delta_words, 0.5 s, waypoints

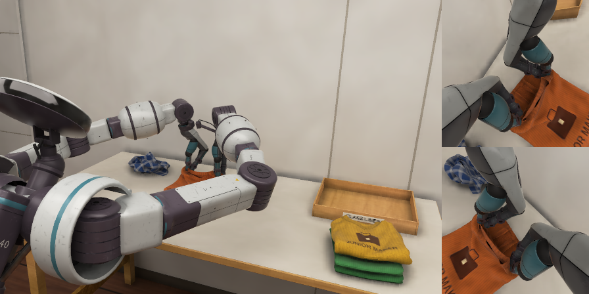R 4 593 1538, -5 93 -37, 12 37 92, 0, tips 20 48 153, 31 57 153, 5 62 154. L -115 593 1607, -29 93 -21, -77 -36 -53, 0, tips 21 -47 154, 33 -61 155, 6 -62 154. Base. Camera 1487, 1 30 96, 100 -3 0

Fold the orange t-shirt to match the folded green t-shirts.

R right 14 down 37 away 24 tipaway 0t504520492i498489495m501494497 L right 14 down 38 away 23 tipleft 1 open 1t503475491i496515493m500505498 B500500500
